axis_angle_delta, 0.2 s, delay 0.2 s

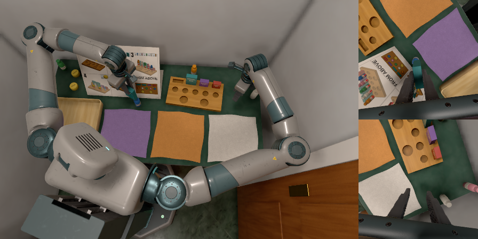R 611 -372 178, 1 1 -100, 96 -28 0, 46. L 444 134 193, 0 0 -100, -98 22 0, 21. Base. Camera 57 -270 1161, 32 12 -94, 35 -94 0

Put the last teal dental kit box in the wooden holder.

right position: 2.9 -2.1 -0.7; rotation: 0.01 0.01 -1.00 17.1
left position: 4.7 -9.0 -1.2; rotation: -0.02 -0.01 1.00 9.2; gripper: 1.8
base: 0.0 0.0 0.0
